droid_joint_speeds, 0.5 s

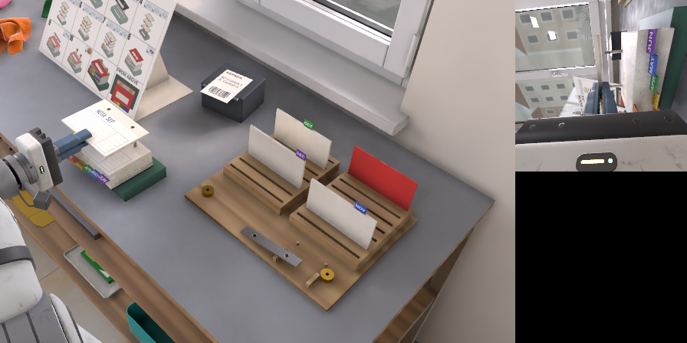R joints -67 58 113 -104 88 81, 460 379 120, 99 -17 0, 0 0 -100, 4. Torso joints 480. Camera -30 -309 826, 62 36 -70, 56 -83 6

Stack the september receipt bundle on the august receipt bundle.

[0.00, 0.05, -0.02, 0.00, 0.01, 0.03, 1.00, 0.000]
